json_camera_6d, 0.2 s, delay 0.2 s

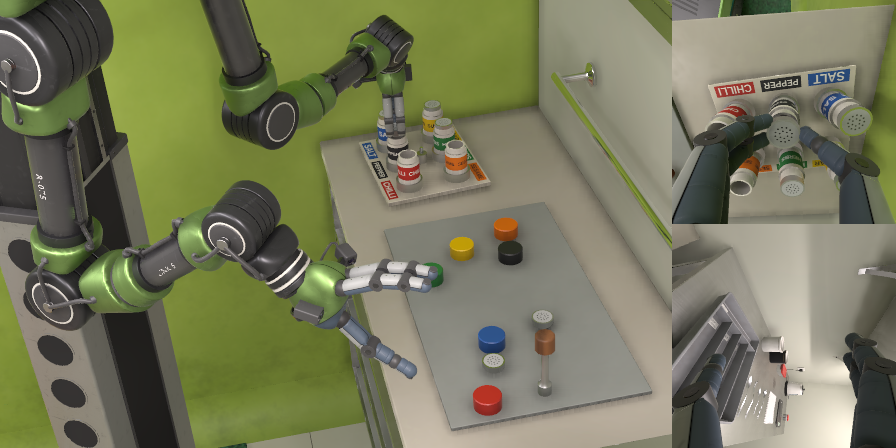R 90 117 1298, 93 30 -23, 9 -77 -63, 126, tips 0 -75 146, 12 74 147, -12 74 147. L 121 -202 2271, 11 82 57, 0 -57 82, 28, tips 0 24 145, 12 -20 146, -12 -21 146. Base. Camera 1246, -10 -82 -57
{"right": {"position": [0.090, 0.117, 1.298], "rotation": [0.368, -0.564, 0.739, 0.087, -0.771, -0.631], "gripper": 0.126, "thumb": [0.000, -0.075, 0.146], "index": [0.012, 0.074, 0.147], "middle": [-0.012, 0.074, 0.147]}, "left": {"position": [0.121, -0.202, 2.271], "rotation": [-0.994, 0.086, 0.061, 0.001, -0.571, 0.821], "gripper": 0.028, "thumb": [0.000, 0.024, 0.145], "index": [0.012, -0.020, 0.146], "middle": [-0.012, -0.021, 0.146]}, "base": [0.000, 0.000, 0.000]}

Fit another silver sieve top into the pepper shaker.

{"right": {"position": [0.090, 0.117, 1.298], "rotation": [0.368, -0.563, 0.740, 0.086, -0.772, -0.630], "gripper": 0.126, "thumb": [0.000, -0.075, 0.146], "index": [0.012, 0.074, 0.147], "middle": [-0.012, 0.074, 0.147]}, "left": {"position": [0.122, -0.193, 2.277], "rotation": [-0.994, 0.086, 0.061, 0.001, -0.572, 0.820], "gripper": 0.013, "thumb": [0.000, 0.009, 0.140], "index": [0.012, -0.010, 0.142], "middle": [-0.012, -0.007, 0.141]}, "base": [0.000, 0.000, 0.000]}
